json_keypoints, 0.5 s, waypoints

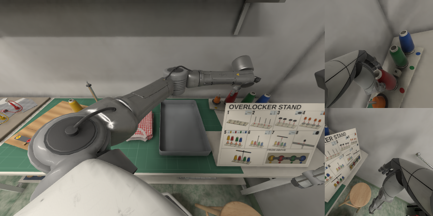R 350 -163 322, 0 0 -100, 54 -84 0, 104, tips 9 -10 133, 25 112 135, 7 113 135, -11 113 131. L 862 45 128, 0 -1 -100, -100 9 0, 38, tips 14 -22 134, 26 -77 135, 7 -75 135, -12 -46 60. Base. Camera 120 51 552, 56 45 -70, 62 -78 0
{"right": {"points": [349.2, -162.7, 441.6, 316.2, -110.5, 321.5, 382.9, -214.6, 321.6], "thumb": [8.8, -10.0, 133.1], "index": [24.9, 112.3, 134.9], "middle": [6.5, 112.7, 135.3], "ring": [-11.4, 113.1, 131.3]}, "left": {"points": [862.0, 45.5, 247.8, 833.0, 47.4, 127.9, 890.3, 42.1, 127.7], "thumb": [13.9, -22.2, 134.0], "index": [25.8, -76.6, 135.4], "middle": [6.6, -75.5, 135.1], "ring": [-11.6, -46.2, 60.2]}, "base": [0.0, 0.0, 0.000]}

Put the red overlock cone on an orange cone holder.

{"right": {"points": [349.5, -163.1, 441.4, 316.5, -111.0, 321.3, 383.2, -215.2, 321.5], "thumb": [8.8, -9.9, 133.1], "index": [24.9, 112.2, 134.9], "middle": [6.5, 112.7, 135.4], "ring": [-11.4, 113.1, 131.4]}, "left": {"points": [859.9, 44.5, 243.5, 831.2, 46.4, 123.5, 889.2, 41.7, 123.6], "thumb": [13.9, -21.2, 134.0], "index": [25.6, -77.1, 135.4], "middle": [6.6, -76.5, 135.1]}, "base": [0.4, -0.3, -0.001]}
